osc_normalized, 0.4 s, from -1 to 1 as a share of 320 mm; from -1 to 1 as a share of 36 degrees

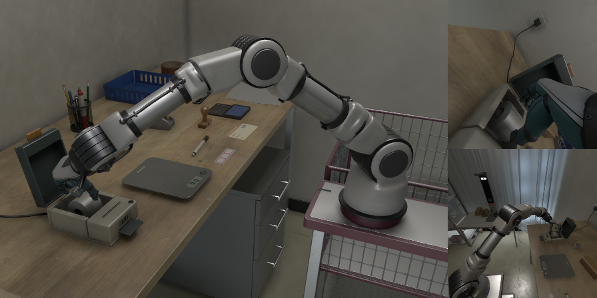R 643 -747 973, -46 -7 -89, 0 -100 8, 63, tips 15 9 124, 23 88 127, 6 86 126, -10 43 56. Camera 1393 -60 1579, -82 -35 -45, -39 92 1

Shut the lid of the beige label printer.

[-0.002, -0.051, 0.281, -0.176, -0.317, 0.058, -0.40, 0.000, 0.000, 0.000, 0.000, -0.007, -0.004, 0.000, 0.000, 0.000, 0.000, -0.004, 0.023]
